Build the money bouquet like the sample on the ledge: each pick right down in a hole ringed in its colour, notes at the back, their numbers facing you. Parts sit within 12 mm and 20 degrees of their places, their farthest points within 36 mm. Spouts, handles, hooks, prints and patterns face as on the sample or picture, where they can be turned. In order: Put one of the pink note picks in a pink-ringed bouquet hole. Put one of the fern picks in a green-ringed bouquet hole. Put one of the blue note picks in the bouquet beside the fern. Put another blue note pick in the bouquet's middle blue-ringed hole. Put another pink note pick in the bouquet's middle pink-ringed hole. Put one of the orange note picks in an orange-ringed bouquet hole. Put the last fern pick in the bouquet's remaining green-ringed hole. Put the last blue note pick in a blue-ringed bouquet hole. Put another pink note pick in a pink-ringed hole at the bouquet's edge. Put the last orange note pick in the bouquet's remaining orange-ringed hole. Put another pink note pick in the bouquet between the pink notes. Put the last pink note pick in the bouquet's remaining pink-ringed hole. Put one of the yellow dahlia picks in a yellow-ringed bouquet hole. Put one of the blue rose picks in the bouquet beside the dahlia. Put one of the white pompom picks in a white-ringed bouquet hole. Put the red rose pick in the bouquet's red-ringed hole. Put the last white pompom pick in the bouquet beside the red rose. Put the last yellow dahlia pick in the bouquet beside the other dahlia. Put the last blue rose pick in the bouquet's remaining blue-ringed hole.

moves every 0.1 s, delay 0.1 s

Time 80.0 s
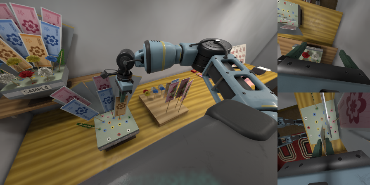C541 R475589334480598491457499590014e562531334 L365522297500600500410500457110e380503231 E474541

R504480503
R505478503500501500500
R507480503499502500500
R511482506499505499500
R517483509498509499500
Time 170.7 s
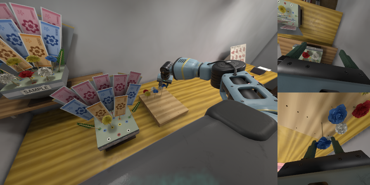C541 R551620408511594533405500532048e587548329 L365522297500600500410500457110e380503231 E474541

R495476490500497499500
R491475481501495499500
R485476470501492499500
R481477462501489498500
R478479458501488498500
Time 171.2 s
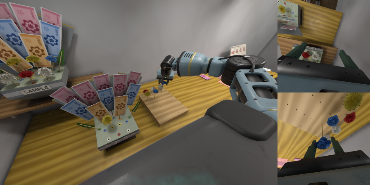C541 R545607396509593536402501520048e596541325 L365522297500600500410500457110e380503231 E474541

R475481456501488498500
R473483455500488497500e507490495
R472484456500488497500e503489497
R472485456500488498500e499491499
R471485456501487498500e495490501
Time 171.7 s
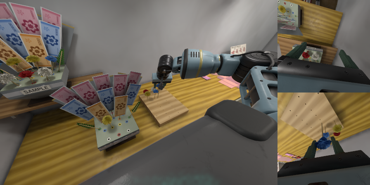C541 R531597372504592540400505498048e599536322 L365522297500600500410500457110e380503230 E474541

R469488456500487497500
R468489457500488496500
R466489458500488496500
R465491459500488496500
R463493460500488496500
